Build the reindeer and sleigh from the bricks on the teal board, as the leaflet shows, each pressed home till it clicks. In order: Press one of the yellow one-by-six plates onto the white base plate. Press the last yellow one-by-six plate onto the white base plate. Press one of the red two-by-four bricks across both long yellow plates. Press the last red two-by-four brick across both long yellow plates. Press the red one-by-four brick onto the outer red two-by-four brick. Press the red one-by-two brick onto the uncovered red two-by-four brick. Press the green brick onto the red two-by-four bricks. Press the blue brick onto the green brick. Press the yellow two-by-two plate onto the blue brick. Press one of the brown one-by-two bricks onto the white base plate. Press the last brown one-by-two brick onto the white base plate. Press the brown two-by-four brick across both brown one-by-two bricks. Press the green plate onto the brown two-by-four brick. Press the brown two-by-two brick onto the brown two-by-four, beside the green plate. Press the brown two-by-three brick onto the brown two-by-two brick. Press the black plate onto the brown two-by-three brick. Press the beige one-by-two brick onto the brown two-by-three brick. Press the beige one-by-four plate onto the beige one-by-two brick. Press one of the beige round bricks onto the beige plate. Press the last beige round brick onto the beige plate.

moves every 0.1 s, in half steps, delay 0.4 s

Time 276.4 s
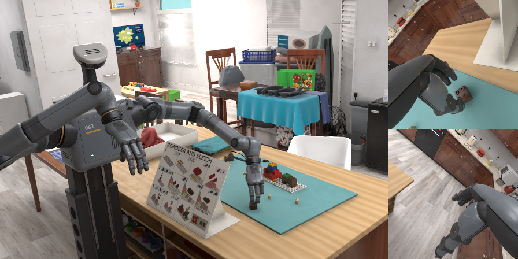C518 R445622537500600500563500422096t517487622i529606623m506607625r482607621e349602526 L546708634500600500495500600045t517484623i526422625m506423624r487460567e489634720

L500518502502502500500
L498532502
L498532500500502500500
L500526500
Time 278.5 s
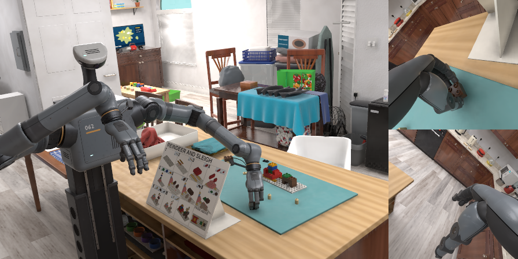C518 R444622537500600500563500422096t517487622i529606623m506607625r482607621e349602526 L546715634500600500496500600029t517478624i525433625m506433625r487460567e489638719

L530480525498464500500t503472491i499514496m500513495r500500497
L530484525498464500500i499515496m500514495r500500497
L532486525500464500500r500500497
L534486525502462500500r500500497
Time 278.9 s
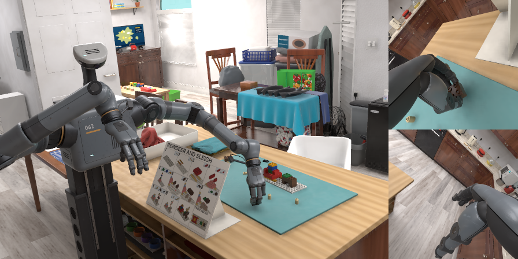C518 R444622537500600500563500422096t517487622i529606623m506607625r482607621e349602526 L550710637500600501479499598026t517475623i525433625m506433624r487460564e488634722

L532486525500464500500
L532488527500464498500r500499497
L532488527500462498500
L532490527500462500500
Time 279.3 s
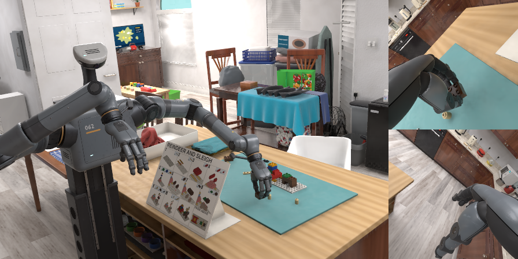C518 R445622537500600500563500423096t517487622i529606623m506607625r482607621e349602526 L556706643500600500453500588026t517475623i525433625m506433624r487460560e486631725

L532490527500464500500r500499499
L532490525500464498500
L532490525500464498500
L532490525502464500500e501514494
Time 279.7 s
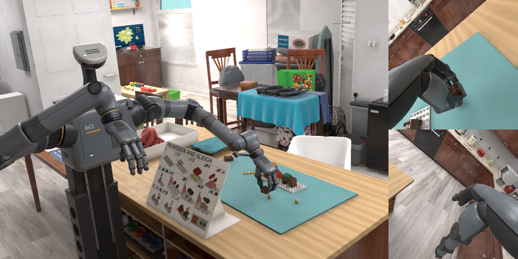C518 R444622537500600500563500422096t517487622i529606623m506607625r482607621e349602526 L564704649500600500430500571026t517475623i525433625m506433625r487459557e484633726

L532492527502462500500e503512492
L532492527500462500500
L532494527500464500500
L532494525500464498500
